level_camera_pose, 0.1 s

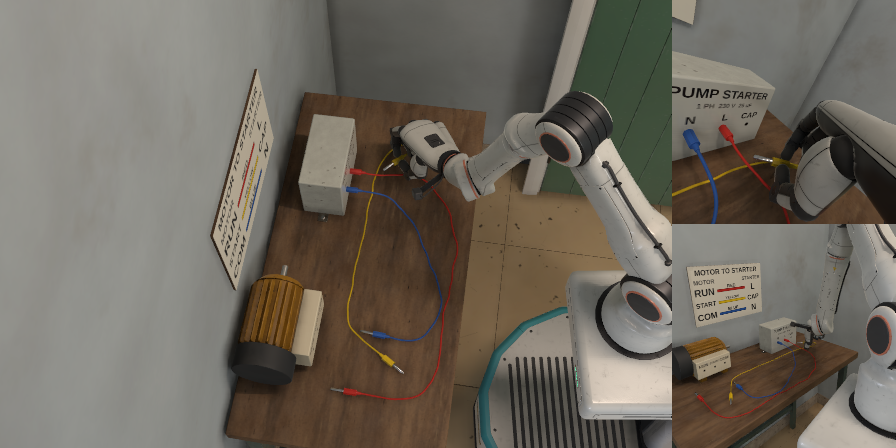R 39 1798 1080, -34 91 22, -35 -34 87, 0, tips 25 50 154, 26 80 157, 10 64 89, -14 61 80, -31 59 72. Base. Camera 1848, -6 89 45, 100 6 0
R510949520466591522465466587000t500500500i500500500m500500500r500500500l500500500 B500500500

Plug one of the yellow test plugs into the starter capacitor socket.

R507948520469593518482475595000t500507497i501493497l501500500
